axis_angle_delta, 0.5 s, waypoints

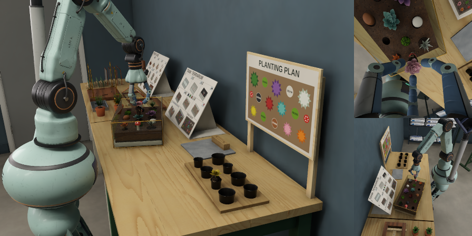R 329 225 205, 0 0 -100, 31 -95 1, 40, tips 0 -27 146, 24 14 146, -25 14 145. Base. Camera 60 -1293 626, 27 91 -32, 95 -30 -4

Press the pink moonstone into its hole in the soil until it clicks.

position: -4.9 9.1 -4.1; rotation: 0.21 0.03 -0.98 2.6; gripper: 2.3; thumb: 0.0 1.4 -0.6; index: -1.9 -1.0 -0.8; middle: 1.9 -0.9 -0.8
base: 0.0 0.0 0.0
